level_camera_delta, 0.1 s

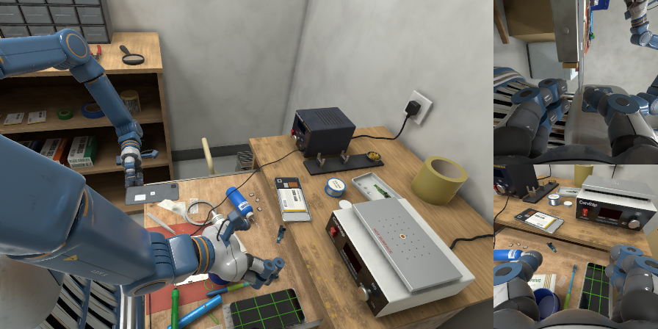R 58 482 310, 79 42 44, 49 0 -87, 85, tips 0 -55 116, 15 53 117, -16 53 117. L -307 659 644, 30 17 -94, 5 -98 -16, 18, tips 0 21 116, 15 -20 117, -15 -20 117. Camera 660, 6 66 75, 100 -8 0

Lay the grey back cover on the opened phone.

R500500500500500500501t500500500i500500500m500500500 L501500497500500500501t500500499i500500500m499500500
